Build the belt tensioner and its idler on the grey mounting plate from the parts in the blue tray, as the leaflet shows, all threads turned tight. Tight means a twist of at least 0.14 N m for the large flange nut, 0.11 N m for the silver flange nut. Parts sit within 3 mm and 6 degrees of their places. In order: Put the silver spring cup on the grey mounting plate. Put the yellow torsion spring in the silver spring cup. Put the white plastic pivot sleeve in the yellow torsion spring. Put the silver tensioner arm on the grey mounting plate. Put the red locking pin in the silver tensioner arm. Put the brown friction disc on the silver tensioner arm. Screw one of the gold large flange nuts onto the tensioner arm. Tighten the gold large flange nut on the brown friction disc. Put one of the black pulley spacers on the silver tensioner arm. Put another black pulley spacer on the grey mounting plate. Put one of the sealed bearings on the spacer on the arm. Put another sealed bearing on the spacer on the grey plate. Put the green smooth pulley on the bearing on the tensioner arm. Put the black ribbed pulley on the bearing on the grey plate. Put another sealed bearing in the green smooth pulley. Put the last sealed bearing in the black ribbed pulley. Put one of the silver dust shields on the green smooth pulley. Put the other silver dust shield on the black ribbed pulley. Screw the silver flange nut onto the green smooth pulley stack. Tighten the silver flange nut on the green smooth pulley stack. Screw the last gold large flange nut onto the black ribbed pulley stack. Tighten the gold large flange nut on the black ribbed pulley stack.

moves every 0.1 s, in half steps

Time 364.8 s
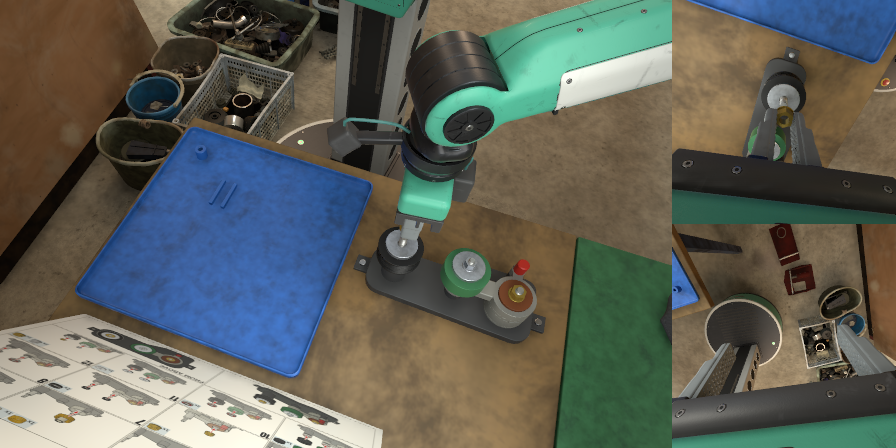C558 R391581424500600499411501545110e359564503 L528625328501600500522500597016e615544346

L502506500
L502514500
L500522500
L500524502e498522489
L500522502500500502500e502528490
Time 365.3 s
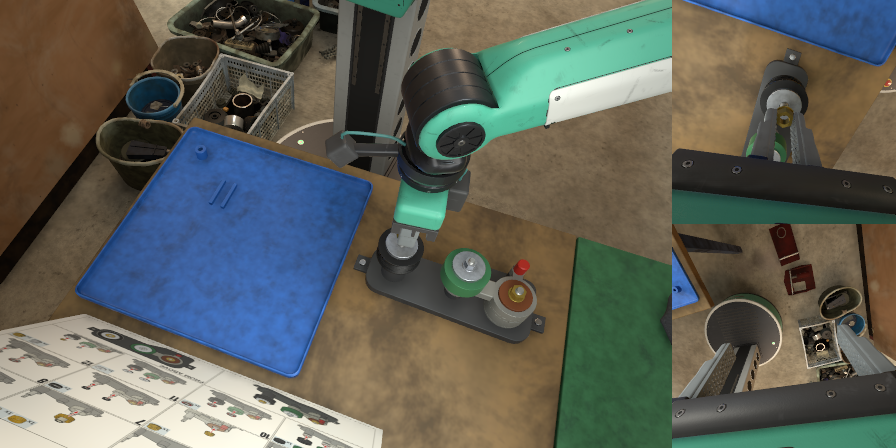C558 R391581424500600499411501545110e359564503 L528630327501600500522500597016e615546344

L502518502e502526492
L502514502
L502510500
L502506500
hold
hold
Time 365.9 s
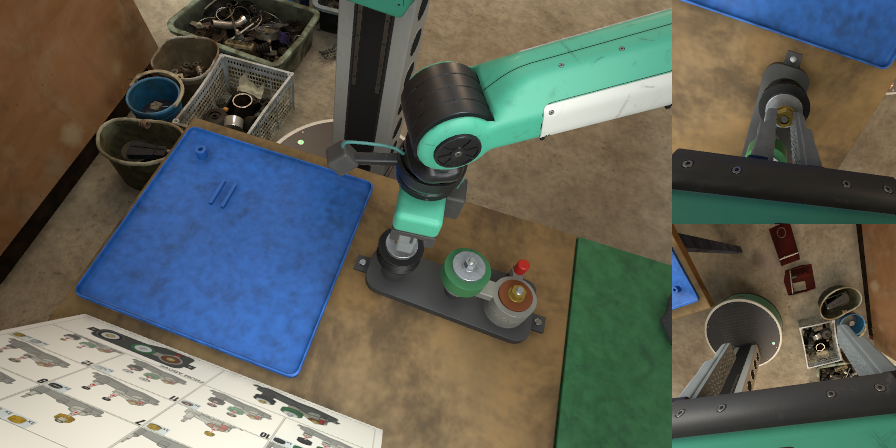C558 R391581424500600499411501545110e359564503 L528633327500600500522500597016e615550343

L502500500500544500500
L502500500500590500500
L500500500500610500500e497510495
L500500500500612500500
L500500500500612500500e497504497
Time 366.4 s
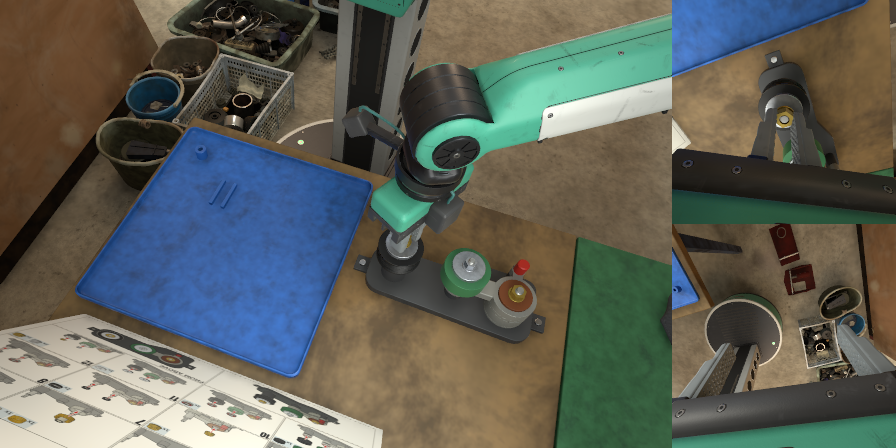C558 R391581424500600499411501545110e359564503 L527633327500600500582500558016e615552343

L500500500500610500500
L500500500500610500500
L500500500500610500500e497508495
L500500502500612500500
L500500502500612500500e497502497
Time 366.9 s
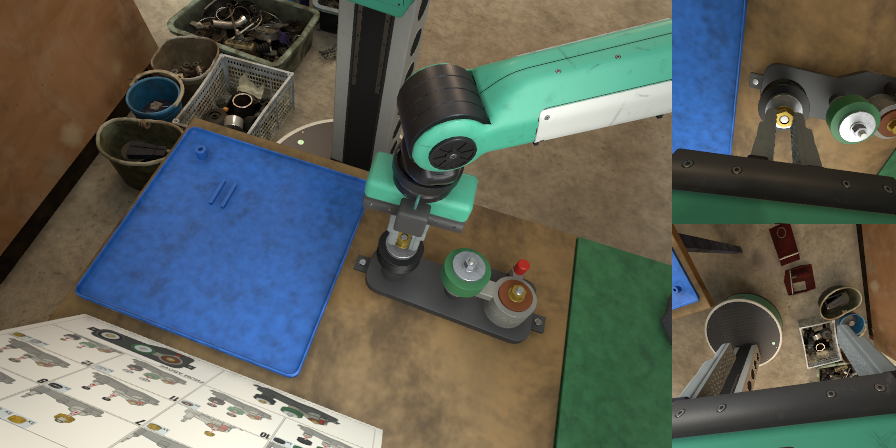C558 R391581424500600499411501545110e359564503 L527633327501600500592500461016e615554342

L500500502500610502500
L500500502500612502500
L499500504500612500500e498504498
L499500504500612500500
L501500504500610500500
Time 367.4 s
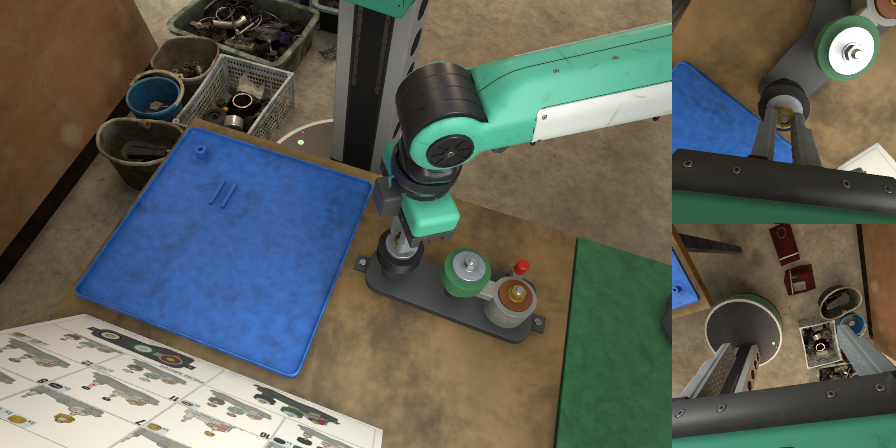C558 R391581424500600499411501545110e359564503 L527633327501600500515500401016e615555342

L501500504500610500500e500506498
L501500504500612500500
L501500504500612500500e500504498
L503500503500612500500
L503500503500610500500
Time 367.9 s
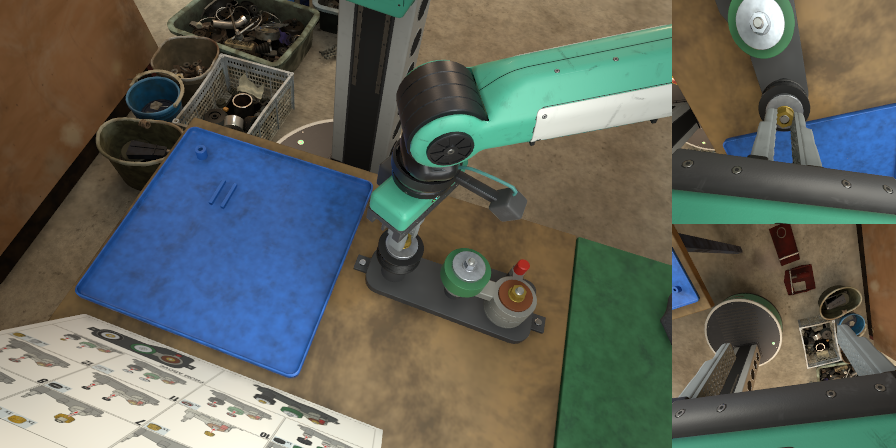C558 R391581424500600499410501545110e359564503 L527633328500600500424500435016e616557342

L503500503500610500500e500502500
L503500503500610500500
L503500503500612500500
L504500501500612500500e500510498
L504500501500612500500
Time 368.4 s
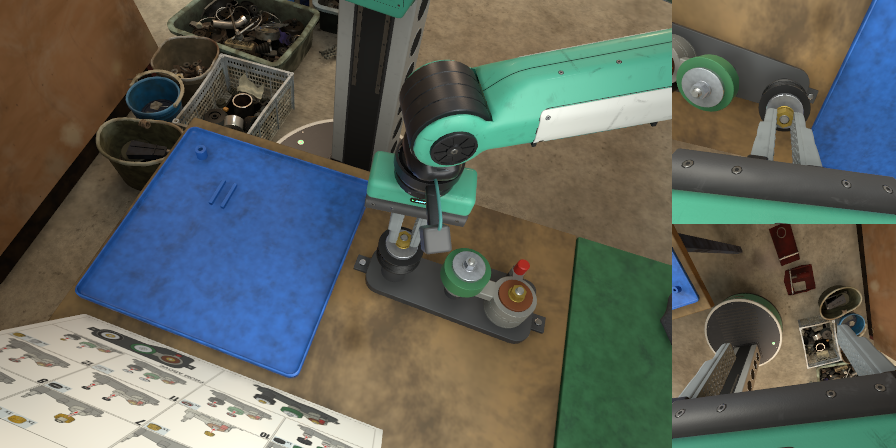C558 R391581424500600499411501545110e359564503 L527633328500600500405500531016e617559342

L504500501500612500500e498500500
L504500501500610500500
L504500501500602500500
L504500501500566500500
L502500500500526500500
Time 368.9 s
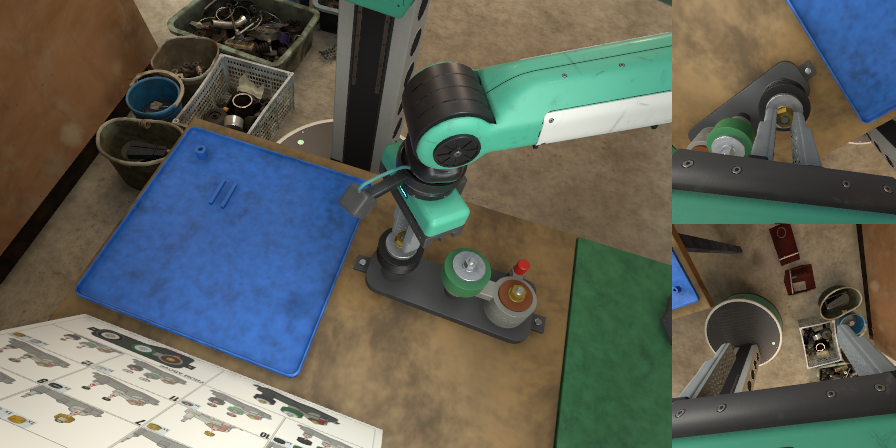C558 R391581424500600499411501545110e359564503 L528633328500600500464500593016e618560342

hold
hold
L502500502500500498510
hold
hold
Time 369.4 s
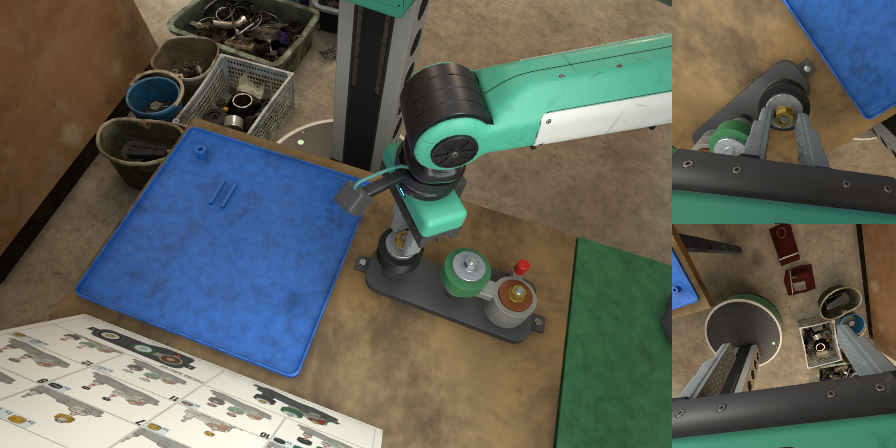C558 R391581424500600499411501545110e359564503 L528633328501600500466500594026e618560342

L502498500
L502498500500492502500
L502498502500454502500e498496500
L501498504500414500500
L499498504500396500500
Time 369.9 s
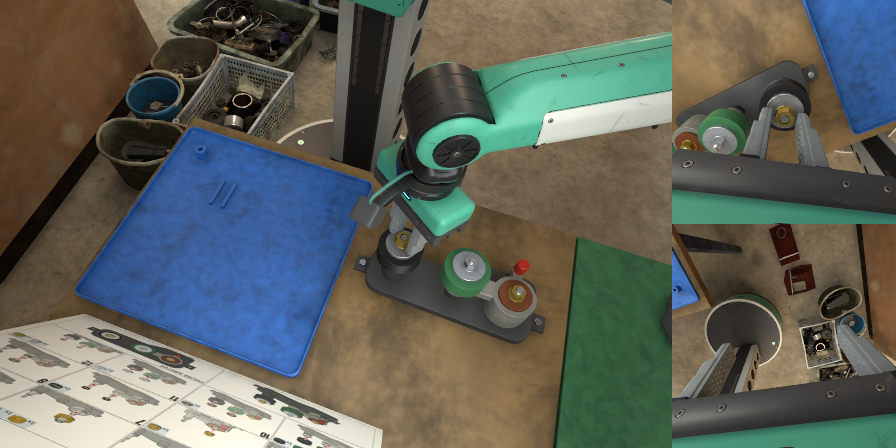C558 R391581424500600499410501545110e359564503 L528633328500600500438500578026e618560342

L500498502500392500500e494492499
L500498502500390500500
L498498502500390500500
L500500502500390500500e494492499
L500498500500390500500
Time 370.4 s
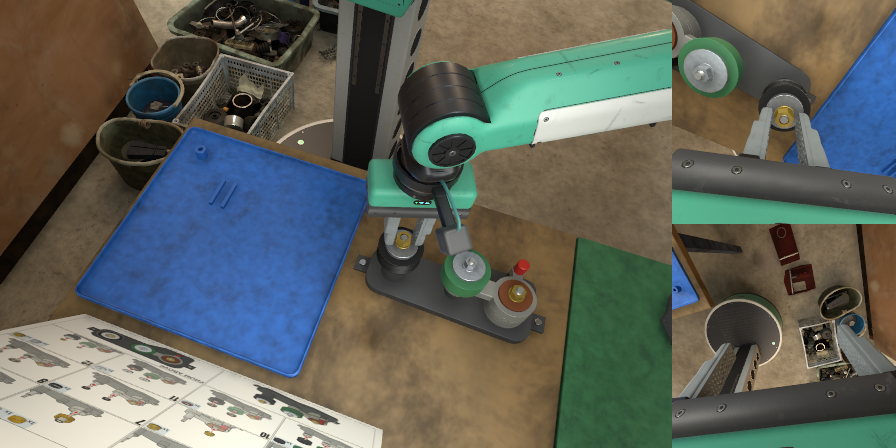C558 R391581424500600499411501545110e359564503 L527633328500600500400500490026e617558342

L500498500500390500500
L500498500500390500500
L502500500498390500500e496492499
L502498500498390500500
L502498500500390500500
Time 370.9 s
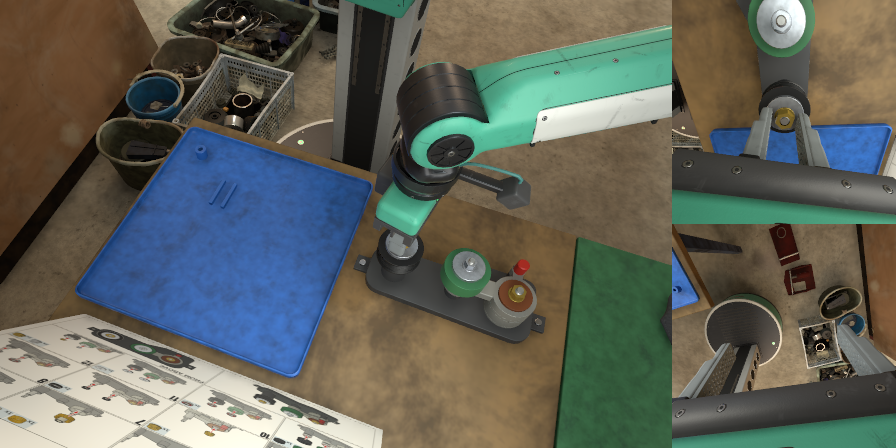C558 R391581424500600499411501545110e359564503 L527633328501600500456500410026e616557342

L500498500500392502500e496494499
L502500498500390502500
L502498500500390500500e494492499
L502498500500390500500
L502498502500392500500e494488501
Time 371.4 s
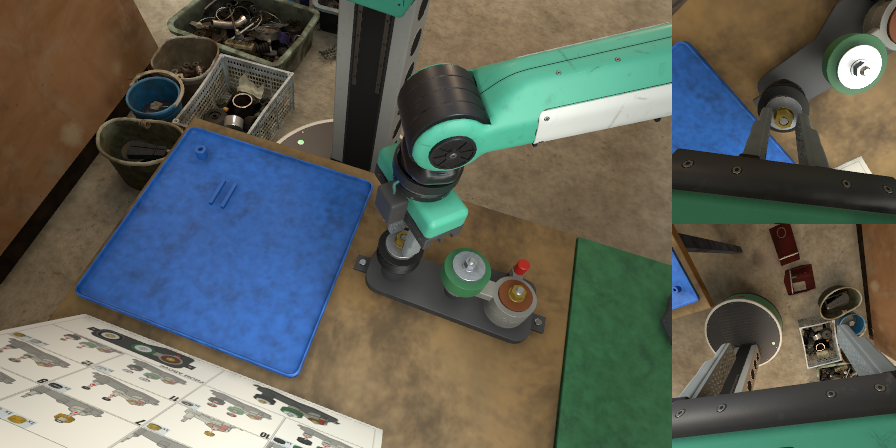C558 R391581424500600499411501545110e359564503 L527633327500600500552500415026e616555342

L502500502500392500500
L502498500500390500500
L502498500500390500500
L503498503500390500500e494494499
L502498502500390500500
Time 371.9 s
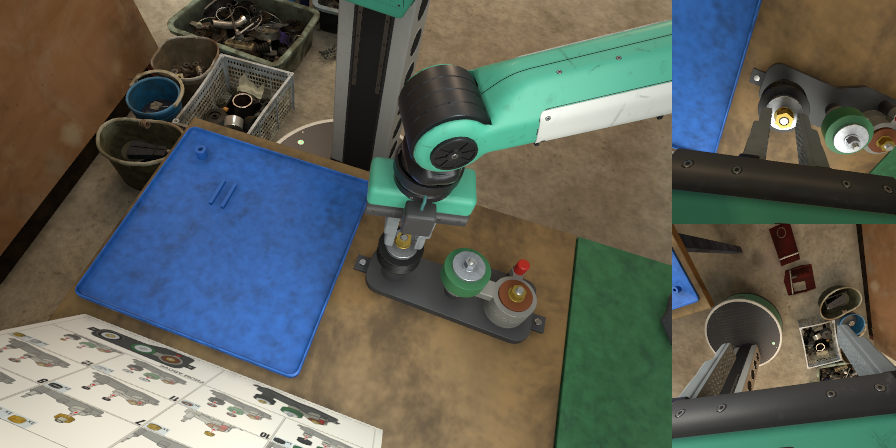C558 R391581424500600499411501545110e359564503 L527633327500600500600500498026e616554343

L502498502500390500500e492486500
L502500502500390500500
L502498502500398500500
L502498502500436500500
L502498500500476500500
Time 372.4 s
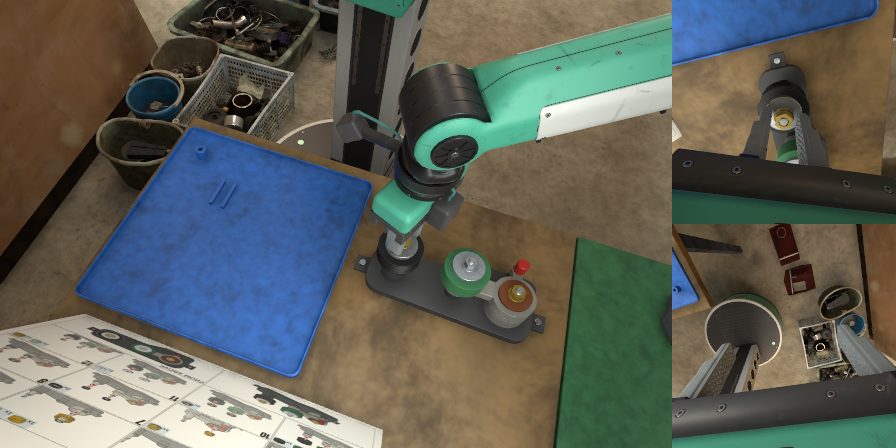C558 R391581424500600499411501545110e359564503 L527633328500600500565500576026e615552343

hold
hold
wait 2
L502500502
L500500502
hold
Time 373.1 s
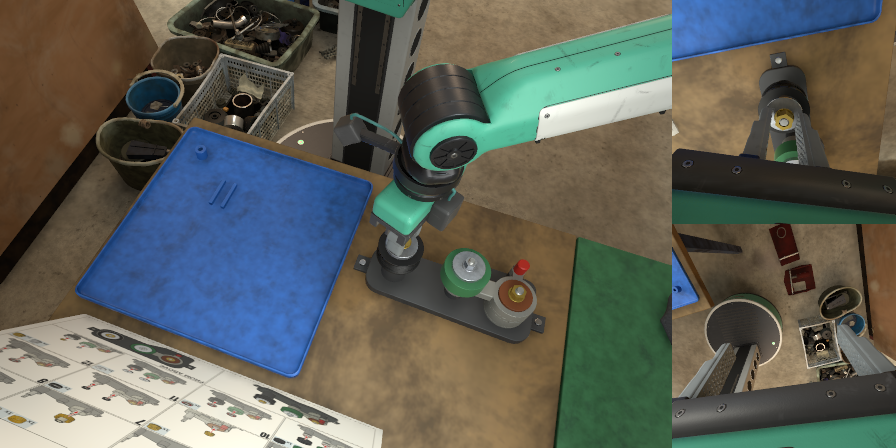C558 R391581424500600499411501545110e359564503 L527633327500600500564500577026e615552343

hold
L502498502
hold
L502498502500500500474
hold
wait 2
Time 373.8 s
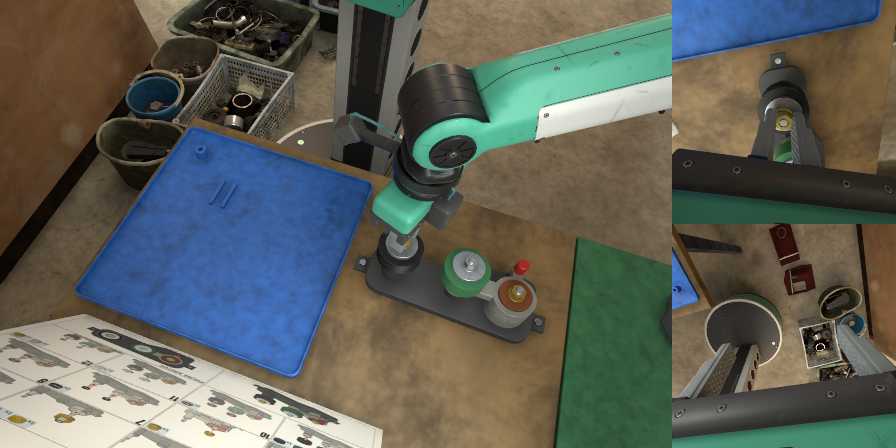C558 R391581424500600499411501545110e359564503 L527633328500600500564500577016e615552343

L502498500500524500500
L502500500500566500500e497502497
L502500500500598500500
L502500500500608500500
L502500500500610500500e498506498
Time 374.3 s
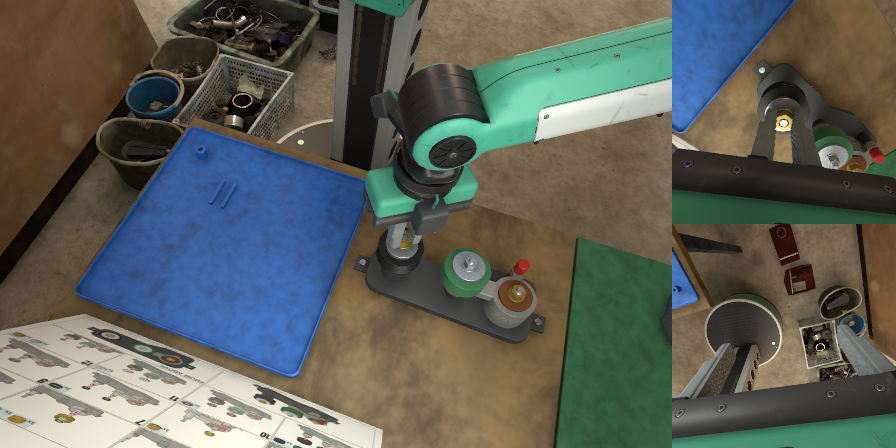C558 R391581424500600499411501545110e359564503 L527633328500600501599500516016e615553343

L502500500500610500500
L500500500500610500500
L500500500500610500500e498504498
L500500500500610502500
L500500500500610502500
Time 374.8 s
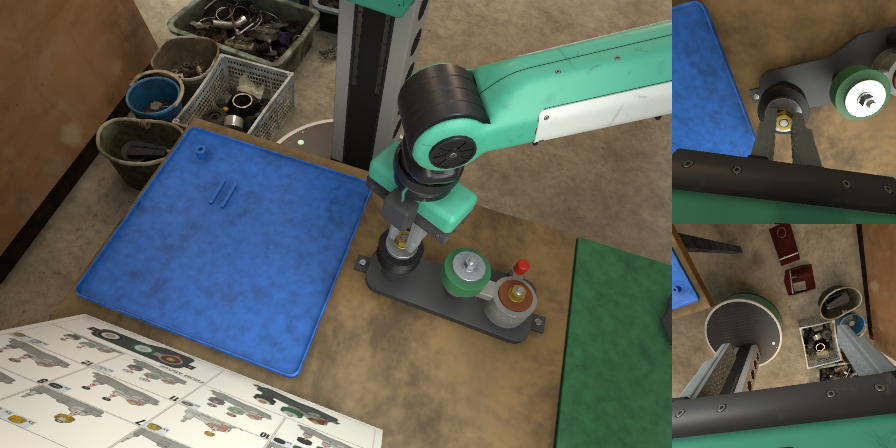C558 R391581424500600499411501545110e359564503 L527633328501600500566500425016e616555342

L500500500500610502500e500508498
L500500502500610502500
L500500502500610502500e498502500
L500500502500610500500
L500500502500610500500
